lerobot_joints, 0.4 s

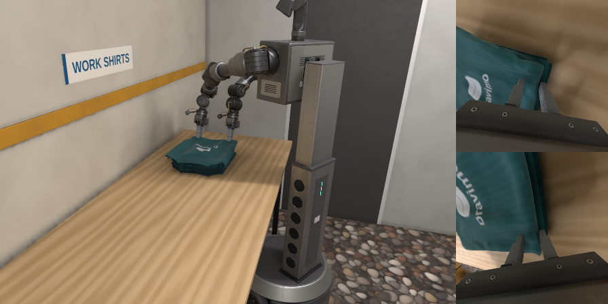R joints 79 -5 -124 83 -38 5 -33, 401 86 89, -20 32 -93, 50 -78 -38, 30. L joints 77 -7 -133 38 -76 21 -8, 559 188 89, -21 32 -92, 50 -78 -38, 30. Torso joints 886. Base. Camera -1005 1432 749, 68 -64 -35, -68 -73 3
{"right_j1.pos": 79.5, "right_j2.pos": -5.5, "right_j3.pos": -123.7, "right_j4.pos": 83.3, "right_j5.pos": -37.9, "right_j6.pos": 5.1, "right_j7.pos": -32.7, "right_grip.pos": 28, "left_j1.pos": 77.2, "left_j2.pos": -7.1, "left_j3.pos": -133.4, "left_j4.pos": 38.0, "left_j5.pos": -75.8, "left_j6.pos": 20.7, "left_j7.pos": -8.4, "left_grip.pos": 28, "t1.pos": 886.2, "forward.pos": 0.0, "left.pos": 0.0, "turn_left.pos": 0.0}

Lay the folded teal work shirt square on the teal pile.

{"right_j1.pos": 82.2, "right_j2.pos": -6.4, "right_j3.pos": -125.2, "right_j4.pos": 84.3, "right_j5.pos": -42.3, "right_j6.pos": 3.2, "right_j7.pos": -30.7, "right_grip.pos": 28, "left_j1.pos": 78.8, "left_j2.pos": -4.3, "left_j3.pos": -127.8, "left_j4.pos": 42.4, "left_j5.pos": -71.3, "left_j6.pos": 17.0, "left_j7.pos": -6.1, "left_grip.pos": 28, "t1.pos": 886.2, "forward.pos": 0.0, "left.pos": 0.0, "turn_left.pos": 0.0}
